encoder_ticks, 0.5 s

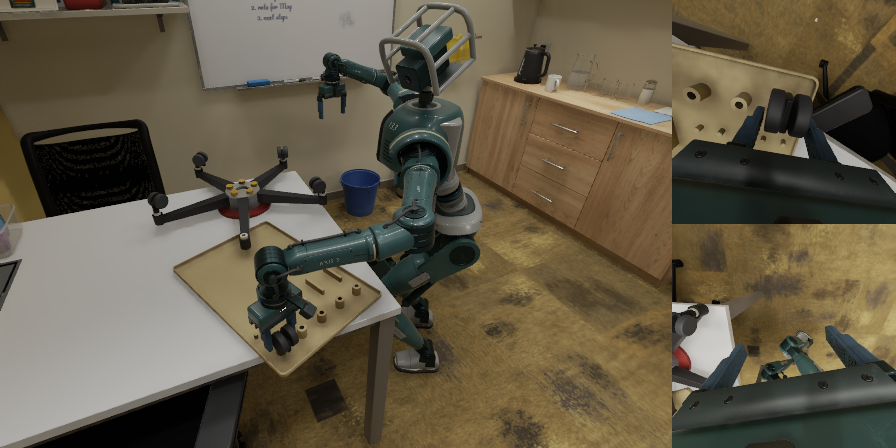R joints 112 79 -87 109 -78 111 -104, 368 -401 232, 1 0 -100, -70 -72 -1, 110. L joints 78 88 -83 68 92 -85 122, 360 656 61, 1 -1 -100, 62 79 0, 54. Torso joints 240. Base. Camera 168 1187 733, 10 -82 -56, -99 -11 -1
3320,2952,1061,3286,1160,3316,863,110,2940,3045,1106,2821,3095,1078,3436,54,240,0,0,2048

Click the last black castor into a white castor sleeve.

3320,2952,1061,3286,1160,3316,863,110,2940,3045,1106,2821,3095,1078,3436,36,240,0,0,2048
